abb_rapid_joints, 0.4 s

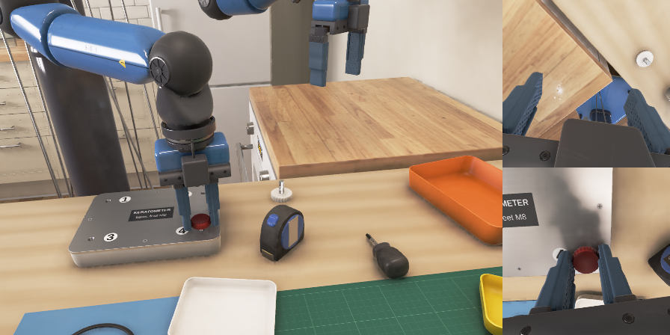R joints -15 31 55 0 -86 44, 593 -78 55, 0 0 -100, 49 87 0, 29. L joints 3 29 86 0 -115 -3, 589 246 206, 0 0 -100, 0 -100 0, 94. Torso joints 817. Base. Camera 983 -314 371, -67 58 -47, 67 74 -4
T_ROB_R: MoveAbsJ [-15.1,30.8,54.8,-0.2,-85.7,44.4], vmax, fine, tool0;
T_ROB_R: g_MoveTo 29.0;
T_ROB_L: MoveAbsJ [3.4,28.5,86.1,0.0,-114.6,-3.4], vmax, fine, tool0;
T_ROB_L: g_MoveTo 94.0;
Set_torso [817.4];
Set_base [0.0,0.0,0.0];

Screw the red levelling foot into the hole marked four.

T_ROB_R: MoveAbsJ [-15.0,31.1,54.4,-0.1,-85.6,95.2], vmax, fine, tool0;
T_ROB_R: g_MoveTo 23.1;
T_ROB_L: MoveAbsJ [3.4,28.5,86.0,0.0,-114.6,-3.4], vmax, fine, tool0;
